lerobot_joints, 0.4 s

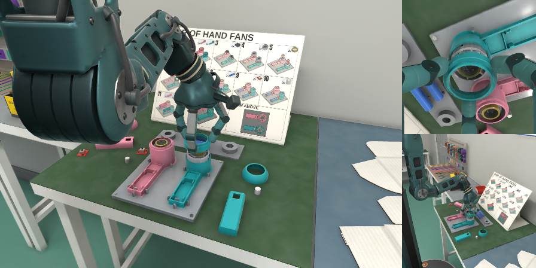R joints -38 -9 107 -36 -80 -115, 336 121 91, 0 0 -100, -90 44 0, 52, tips 0 -33 152, 30 17 151, -31 18 152. Torso joints 808. Base. Camera -22 -266 422, 59 62 -51, 72 -69 0
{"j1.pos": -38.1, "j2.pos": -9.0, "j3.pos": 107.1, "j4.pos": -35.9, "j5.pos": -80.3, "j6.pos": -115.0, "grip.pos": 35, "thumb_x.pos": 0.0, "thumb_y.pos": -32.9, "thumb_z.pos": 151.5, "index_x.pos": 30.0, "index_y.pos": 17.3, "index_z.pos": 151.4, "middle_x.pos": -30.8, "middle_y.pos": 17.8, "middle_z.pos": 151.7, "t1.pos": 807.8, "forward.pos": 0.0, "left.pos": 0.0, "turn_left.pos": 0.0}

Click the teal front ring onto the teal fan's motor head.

{"j1.pos": -38.7, "j2.pos": -9.6, "j3.pos": 104.8, "j4.pos": -37.4, "j5.pos": -77.6, "j6.pos": -112.5, "grip.pos": 25, "thumb_x.pos": 0.0, "thumb_y.pos": 3.0, "thumb_z.pos": 133.0, "index_x.pos": -12.6, "index_y.pos": -6.9, "index_z.pos": 123.1, "middle_x.pos": 11.8, "middle_y.pos": -7.0, "middle_z.pos": 123.5, "t1.pos": 807.8, "forward.pos": 0.1, "left.pos": 0.0, "turn_left.pos": 0.0}
